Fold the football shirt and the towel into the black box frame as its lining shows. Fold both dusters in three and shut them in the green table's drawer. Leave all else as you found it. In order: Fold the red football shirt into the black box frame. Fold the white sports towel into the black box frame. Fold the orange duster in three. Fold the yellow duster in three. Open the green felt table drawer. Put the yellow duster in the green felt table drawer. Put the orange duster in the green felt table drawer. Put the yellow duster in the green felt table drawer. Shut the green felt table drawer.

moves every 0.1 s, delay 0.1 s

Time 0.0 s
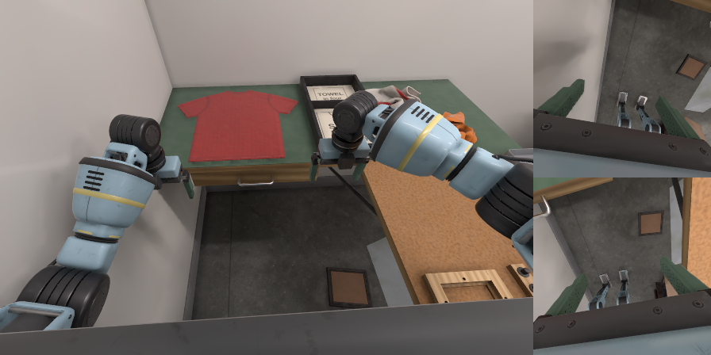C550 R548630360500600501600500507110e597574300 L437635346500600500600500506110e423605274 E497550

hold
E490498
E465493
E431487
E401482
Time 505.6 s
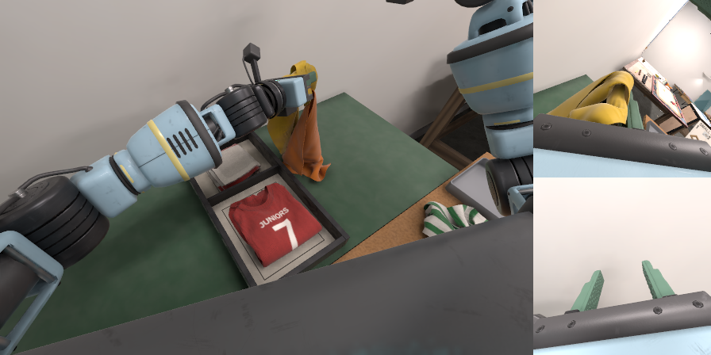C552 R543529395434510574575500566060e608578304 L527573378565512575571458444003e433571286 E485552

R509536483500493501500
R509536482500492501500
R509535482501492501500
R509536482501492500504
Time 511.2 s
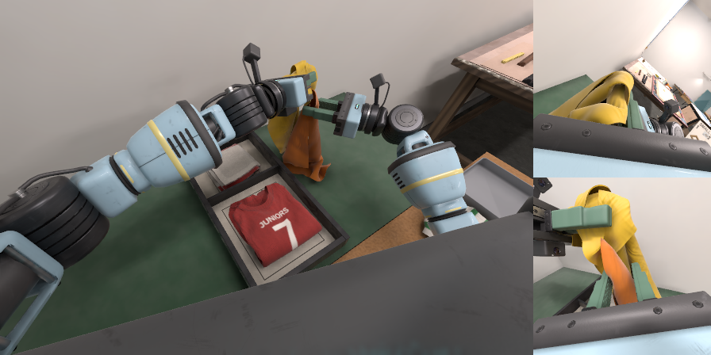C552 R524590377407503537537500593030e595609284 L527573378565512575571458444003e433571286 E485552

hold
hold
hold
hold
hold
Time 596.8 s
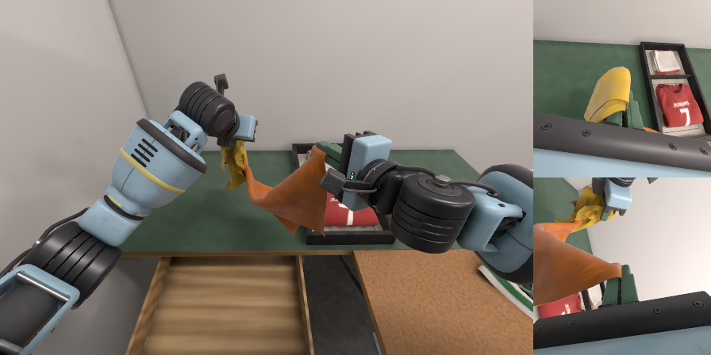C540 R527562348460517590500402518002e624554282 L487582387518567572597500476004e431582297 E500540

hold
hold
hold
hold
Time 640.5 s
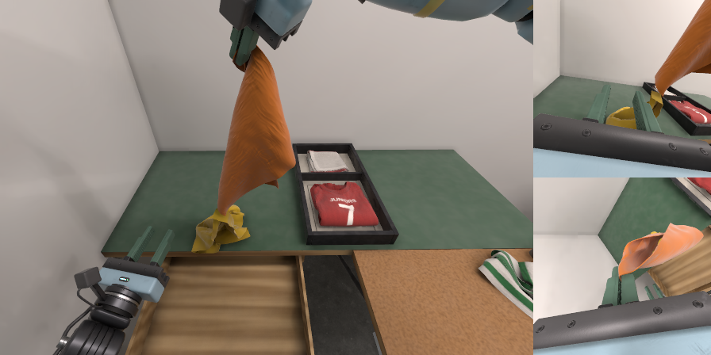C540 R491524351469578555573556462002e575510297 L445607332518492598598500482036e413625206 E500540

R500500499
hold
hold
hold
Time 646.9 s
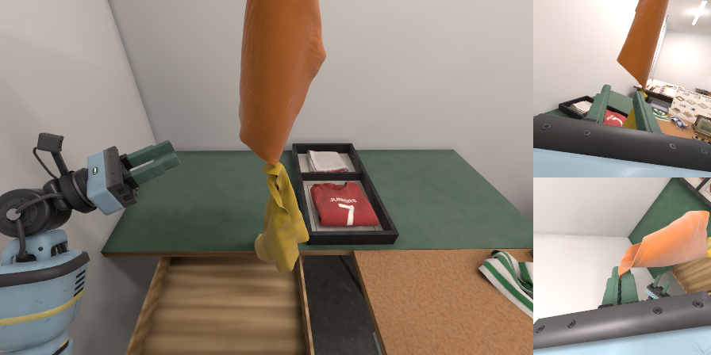C540 R498474344460565565567569472002e571491284 L462559336586482549549501413036e421622255 E500540

R504492489e505493493 L500488486501498499500e503502496
R504491489 L501489486
R505491488 L501489486501499498500
R504492490 L501489488
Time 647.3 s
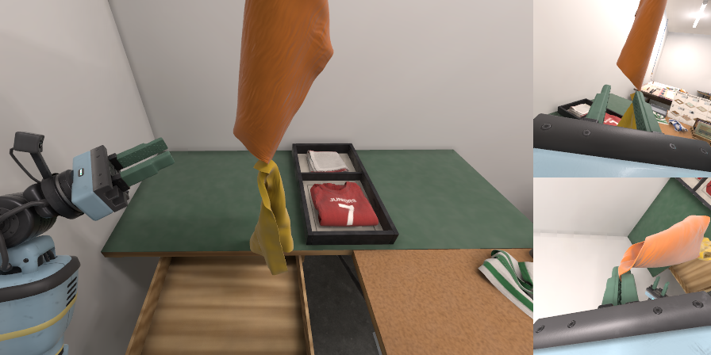C540 R500470339460565565567569472002e573489281 L462554330584480550552501414036e421623253 E500540

R502495494 L501493492
hold
hold
R500500500
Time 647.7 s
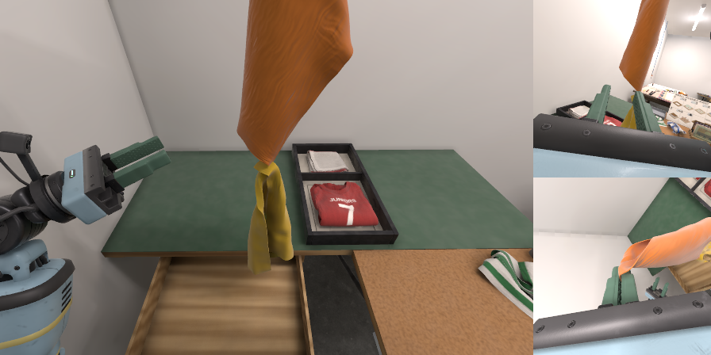C540 R501469337460565565567569472002e573488281 L463552328584480551552500414036e421623252 E500540

hold
hold
R500500500 E500496
E500478
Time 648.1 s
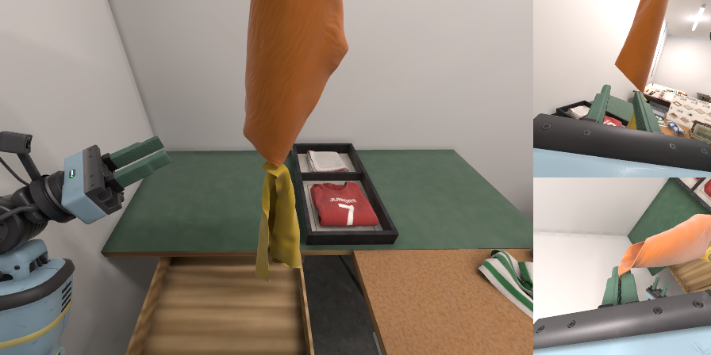C540 R501469337460565565567569472002e573488281 L463552328584480550552500414036e421623253 E500540

E500455
E500440
E500447
hold
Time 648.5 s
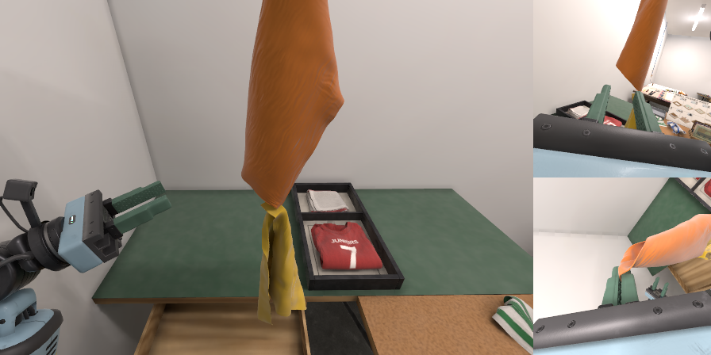C528 R501474336460565565567569472002e573493279 L463557327584480551552500414036e421628251 E500528

hold
hold
hold
hold
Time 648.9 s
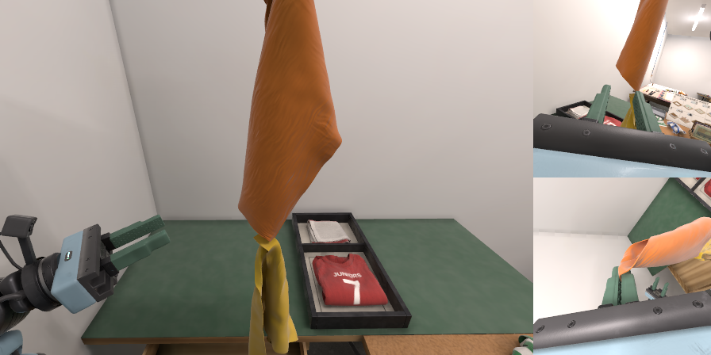C525 R501475336460565565567569472002e573494279 L463558327584480551552500414036e421629251 E500525

hold
hold
hold
hold
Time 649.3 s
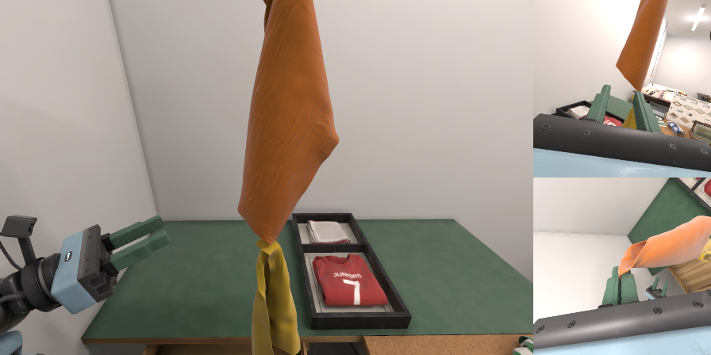C525 R501475336460565565567569472002e573494279 L463558327584480551552500414036e421629251 E500525

hold
hold
hold
hold
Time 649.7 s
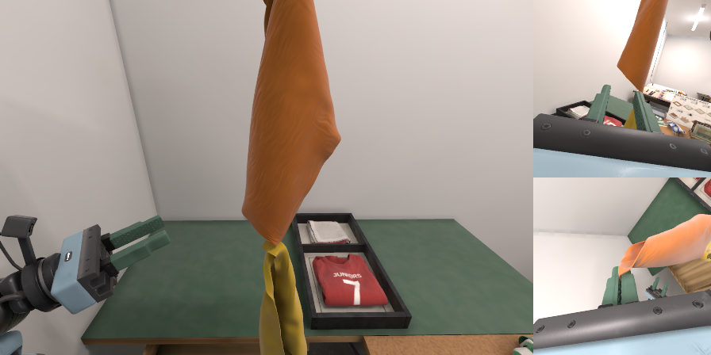C525 R501475336460565565567569472002e573494279 L463558327584480551552500414036e421629251 E500525

hold
hold
hold
hold
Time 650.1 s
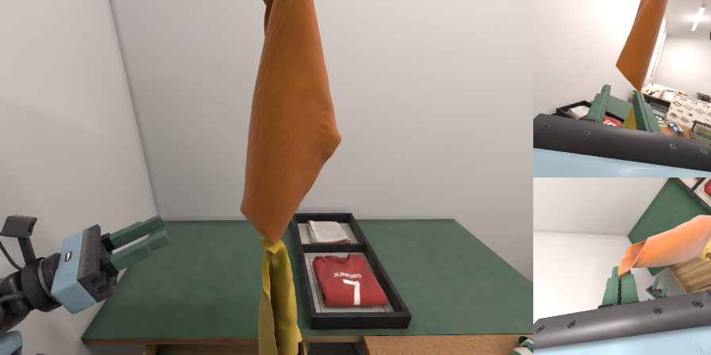C525 R501475336460565565567569472002e573494279 L463558327584480551552500414036e421629251 E500525

hold
hold
hold
hold
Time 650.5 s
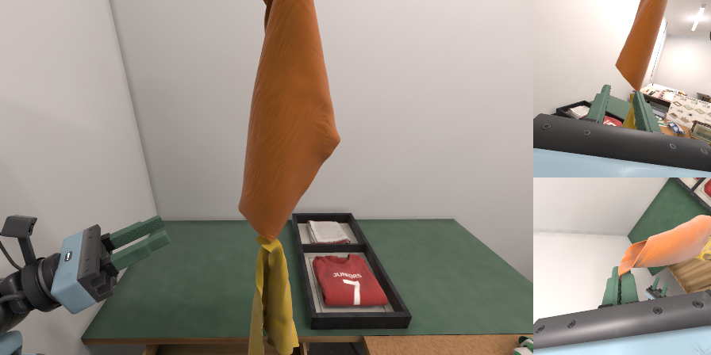C525 R501475336460565565567569472002e573494279 L463558327584480551552500414036e421629251 E500525

hold
hold
hold
hold
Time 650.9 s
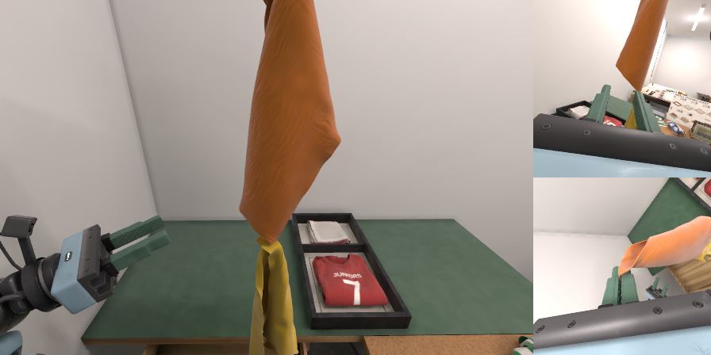C525 R501475336460565565567569472002e573494279 L463558327584480551552500414036e421629251 E500525

hold
hold
hold
hold
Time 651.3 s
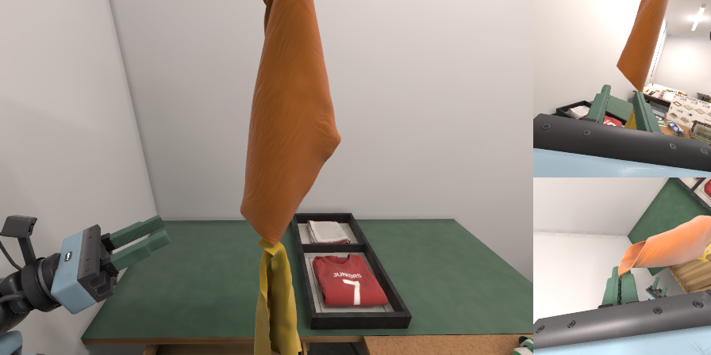C525 R501475336460565565567569472002e573494279 L463558327584480551552500414036e421629251 E500525

hold
hold
hold
hold
R500500500503495496500
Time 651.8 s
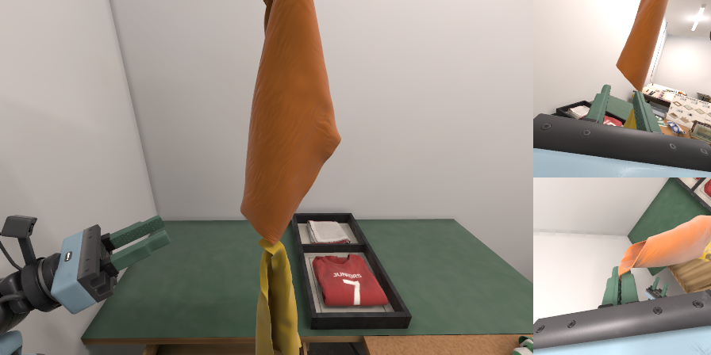C525 R501475336460565565567569472002e573494279 L463558327584480551552500414036e421629251 E500525

R501500499505491491500
R501500500506490489500
R500499500506490490500
R500500500506489490500
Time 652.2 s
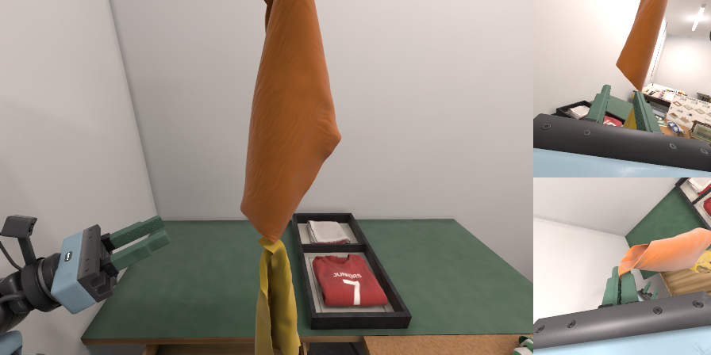C525 R501475335460565565579560488002e573494279 L463558327584480551552500414036e421629251 E500525

R501500500506489489500
R501500500506489489500
R500500500506490490500
R500500500506490490500
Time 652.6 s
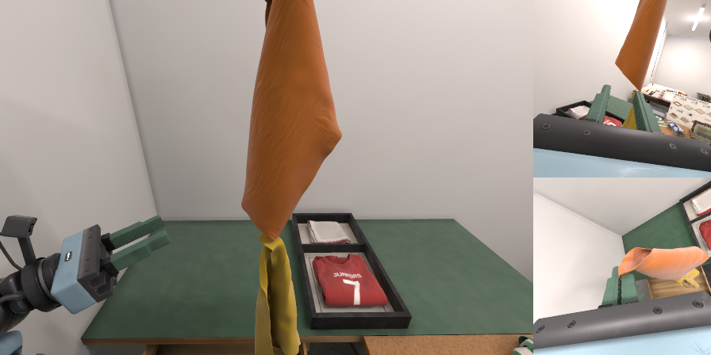C525 R501475335460565564588547507002e573494279 L463558327584480551552500414036e421629251 E500525

R500500500506490490500
R501500500506490490500
R501500500506489490500
R501499500506489490500
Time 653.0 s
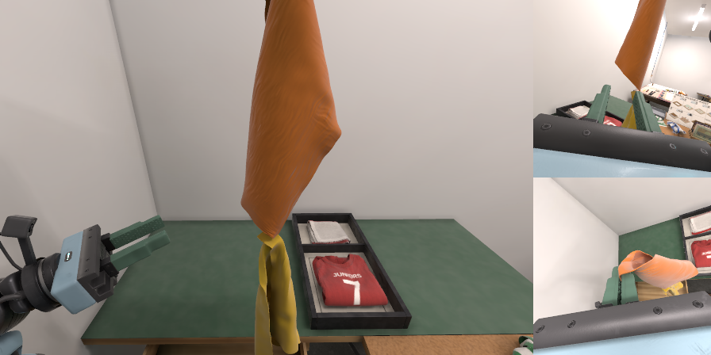C525 R501475335460565564592532525002e573495280 L463558327584480551552500414036e421629251 E500525

R501500500506490489500
R500500500506490489500
R500500500506490490500e500497498
R500499500506490490500
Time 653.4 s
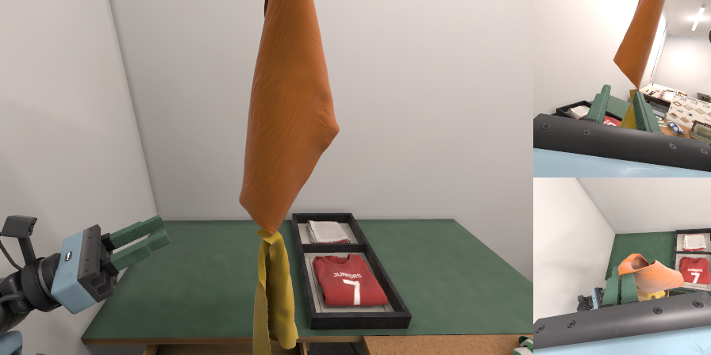C525 R501475336461566564590514541002e573494279 L463558327584480551552500414036e421629251 E500525

R501499500506489490500
R500500500505489490500 L500500500
R501501500506490490500
R500500500506490490500
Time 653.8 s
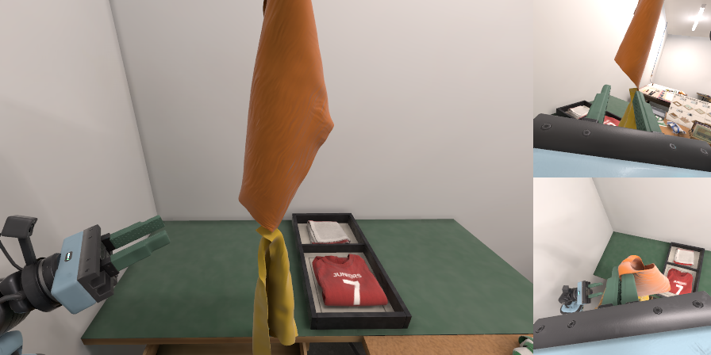C525 R502475335461566564583496555002e573494279 L463558327584480551552500414036e421629251 E500525

R501500500506490489500
R500500500506489489500
R500500500506489490500
R501500500506490490500
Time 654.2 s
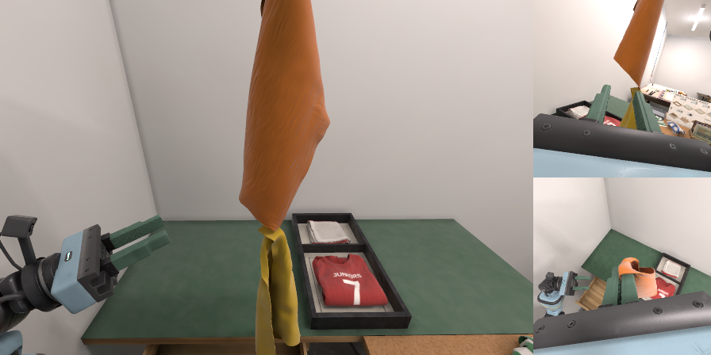C525 R502475336461567563571478567002e572494280 L463558327584480551552500414036e421629251 E500525

R501500500506491490500
R500500500503494494500
hold
R500500500
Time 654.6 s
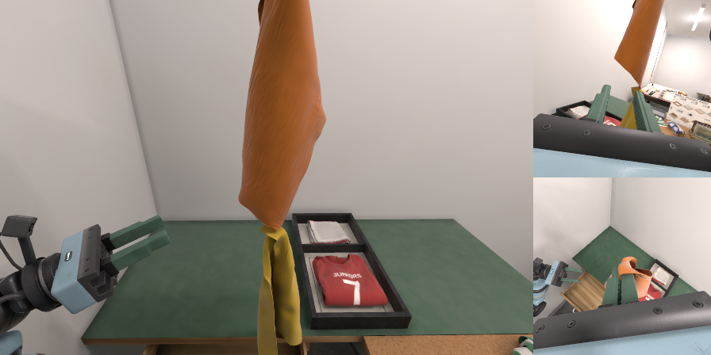C525 R502475336462567563563469571002e572494280 L463558327584480551552500414036e421629251 E500525

hold
hold
hold
hold
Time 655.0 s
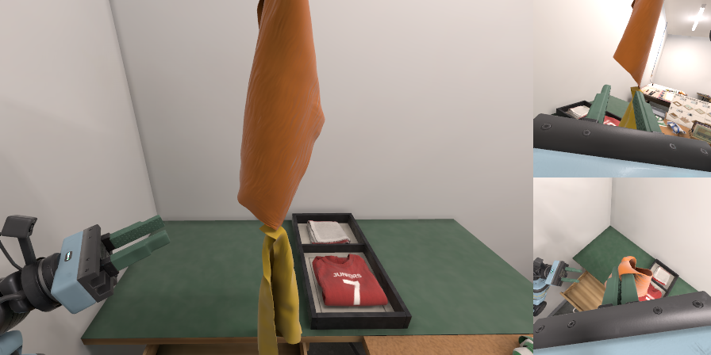C525 R502475336462567563563469571002e572494280 L463558327584480551552500414036e421629251 E500525

hold
hold
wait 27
E500507
E500527
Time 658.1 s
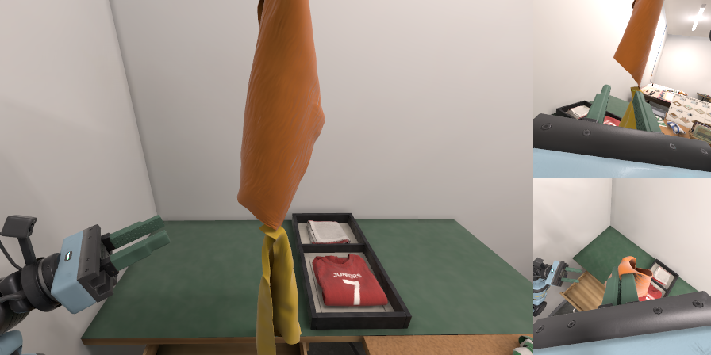C525 R502475336462567563563469571002e572494280 L463558327584480551552500414036e421629251 E500525

E500550
E500560
E500549
hold
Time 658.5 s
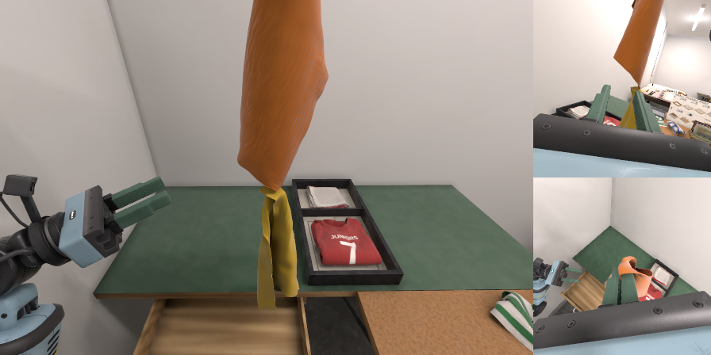C536 R502471337462567563563469571002e572490281 L463553328584480551552500414036e421624252 E500536

hold
hold
hold
hold
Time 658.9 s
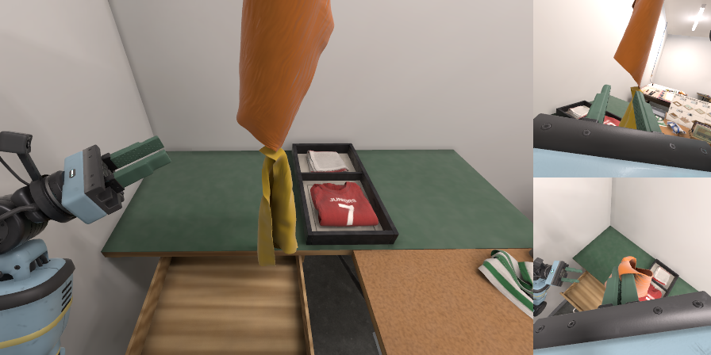C540 R502469337462567563563469571002e572488281 L463552328584480550552500414036e421623253 E500540

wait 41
R501499513505500500500 L497511500499497501500
R502499526510501500500 L494523499498495502500
R502500531512501501500e507507506 L493528499498494502500
R502498531513501501500e507506505 L494527500498494502500
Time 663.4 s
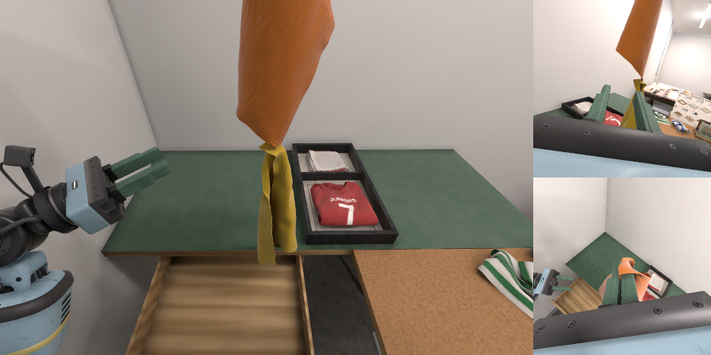C540 R503469346462559571564461567002e573490283 L461560328581483556557500418036e422626245 E500540

R502498531512501501500 L494527500498494502500
R502499531512501502500 L494527499498494502500
R502499531512501501500 L493528499498494502500
R502499531512501501500 L493528500498493502500
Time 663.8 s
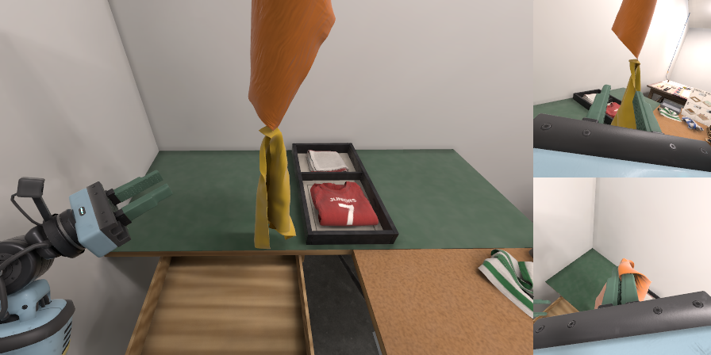C540 R503468360462545581565451558002e575494286 L458572328576487564564499423036e424629235 E500540

R502498531513501501500 L493527500498493502500
R502500530512501501500 L494527499498494502500
R502512524507501501500e506511507 L494528499498494502500e510503479
R502525518e510513508 L494528499498494502500e511502480
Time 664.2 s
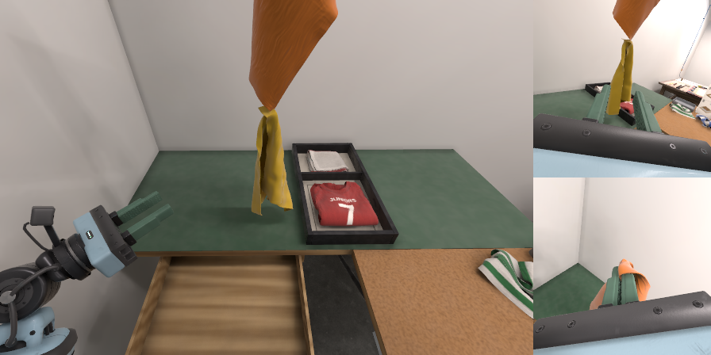C540 R504470372463532587567444549002e576499290 L455584327570491571571499430036e428630225 E500540

R502531515e511516509 L494525497498494502500e510501479
R502531515e510516509 L495523494498494502500e509500478
R502532515 L495523492497494502500e510500477
R501532515 L495523492497494502500
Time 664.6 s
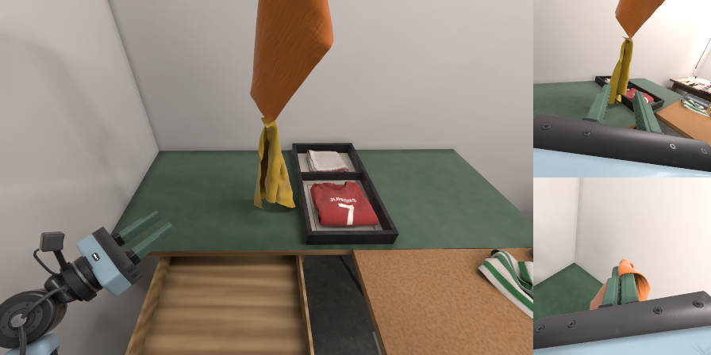C540 R505484379463531587567444549002e580506294 L453595325563496578578499437036e432631215 E500540

R501531514 L495522493498494502500
R502531515 L495522493498494502500
R502532515 L495523492498494502500
R502532515 L495522492498494502500
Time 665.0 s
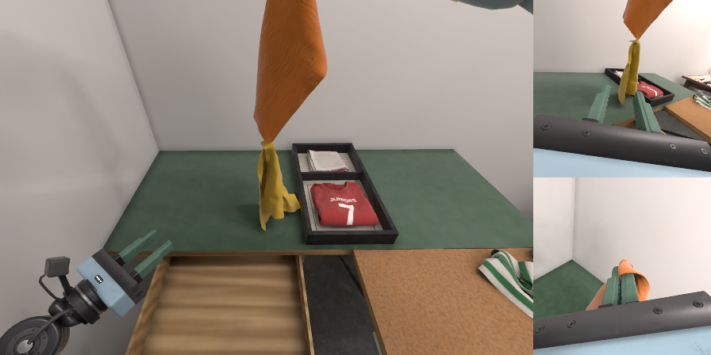C540 R505497386463531587567444549002e582514297 L450604322556500583583499444036e437630206 E500540

R502531515e504515505 L495523492498494502500
R502530514e504514504 L495522493498494502500
R500532511499499500500e503515505 L495523493498494502500
R497535508498498500500e504518505 L496522493498494502500
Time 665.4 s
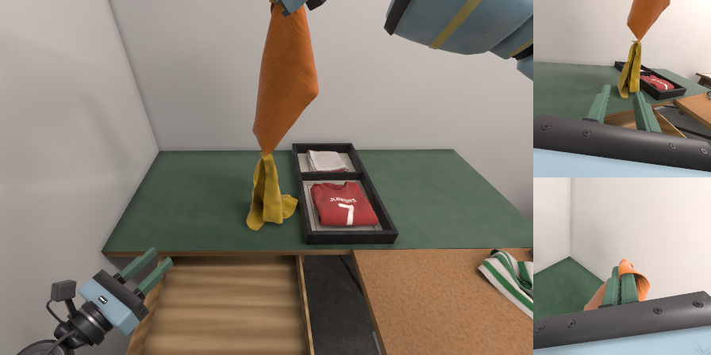C540 R506509391462532587567444549002e583519299 L448613319549503587587500451036e441628200 E500540

R496534505498498501500e503517505 L497513495
R496534504498498501500e503517504 L499504498499499500500
R497533505498498501500e502516504
R497535506497498501500
